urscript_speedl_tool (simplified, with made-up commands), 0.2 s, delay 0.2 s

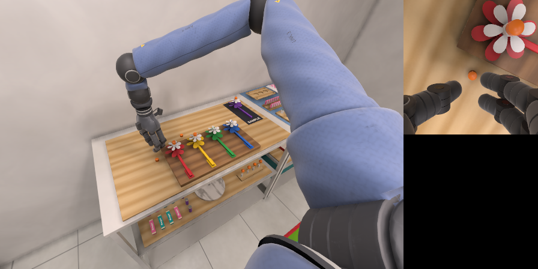R -221 546 548, 1 100 2, 80 0 -61, 21, tips 0 -23 177, 15 21 178, -15 21 179. Base. Head -28 41. Camera 659, 0 66 75, 100 0 0

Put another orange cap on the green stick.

speedl(in_tool([0.003, 0.002, 0.071, 0.03, 0.01, 0.02]), a=5)
rq_move(220)
set_thumb([0.000, 0.000, 0.000])
set_index([0.000, 0.000, 0.000])
set_middle([0.000, 0.000, 0.000])
set_base([0.000, 0.000, 0.00])
set_head([0.00, 0.00])
